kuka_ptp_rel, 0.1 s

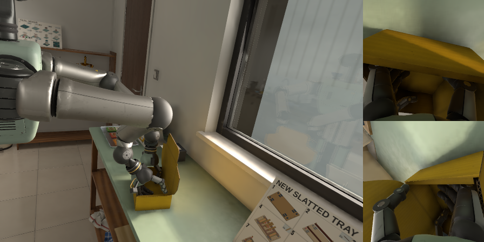R joints 85 8 -125 101 -77 -48 52, 538 -111 69, 61 -23 -76, -56 55 -62, 60, tips 0 -40 145, 23 37 146, 0 38 147, -23 38 147. L joints 81 13 -116 68 -53 11 -39, 564 44 22, -6 -21 -98, 99 -13 -4, 64, tips 0 43 145, 23 -33 144, 0 -38 146, -23 -38 146. Torso joints 831. Base. Camera 145 -816 669, 52 80 -31, 85 -50 15

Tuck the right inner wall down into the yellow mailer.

R: PTP_REL {A1 0.26, A2 0.76, A3 0.07, A4 -0.09, A5 1.61, A6 1.25, A7 -3.02}
R: GRIP(60.5)
L: PTP_REL {A1 0.02, A2 0.05, A3 0.01, A4 0.05, A5 0.00, A6 0.00, A7 -0.01}
L: GRIP(59.2)
L: SET_thumb({thumb_x 0.0, thumb_y -1.5, thumb_z -0.6})
